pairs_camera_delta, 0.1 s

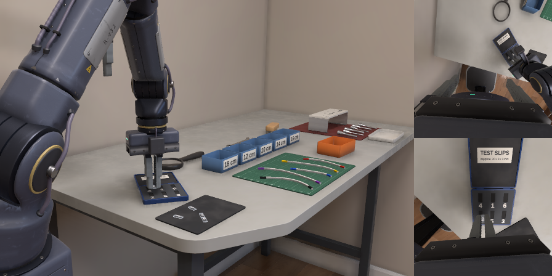R -122 101 949, -1 97 22, 93 -8 35, 7. L -277 -157 959, -1 97 23, 90 11 -43, 110. Camera 358, 1 -97 -23

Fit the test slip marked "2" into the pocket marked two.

R: position x=-7 y=+9 z=+2 rotation rx=+0.1 ry=+3.9 rz=+1.0 grip=-2 | L: position x=+0 y=+0 z=+0 rotation rx=+0.0 ry=+0.0 rz=-0.1
